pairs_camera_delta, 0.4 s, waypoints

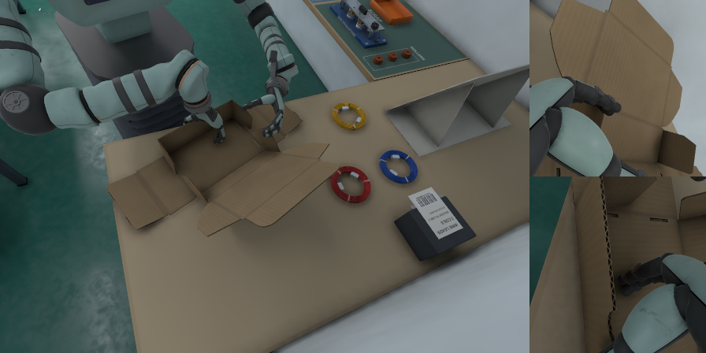R -171 -122 737, -53 37 76, 84 36 41, 80, tips 13 -7 102, 18 90 104, 5 83 106. L -24 -146 692, -78 54 -31, -61 -77 20, 75, tips 13 4 105, 18 -82 106, 9 -86 104. Base. Camera 628, 10 -49 -86

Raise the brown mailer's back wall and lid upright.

R: position x=-2 y=+4 z=+4 rotation rx=+0.1 ry=-1.0 rz=+0.9 grip=+1 thumb thumb_x=-1 thumb_y=+1 thumb_z=+0 index index_x=+0 index_y=-1 index_z=+0 middle middle_x=-5 middle_y=+14 middle_z=-3 | L: position x=-15 y=-6 z=+27 rotation rx=-7.1 ry=+7.8 rz=-3.0 grip=-5 thumb thumb_x=+0 thumb_y=+0 thumb_z=+0 index index_x=+0 index_y=-1 index_z=+0 middle middle_x=-9 middle_y=+11 middle_z=+1 | base forward=+0 left=+0 turn_left=+0.0
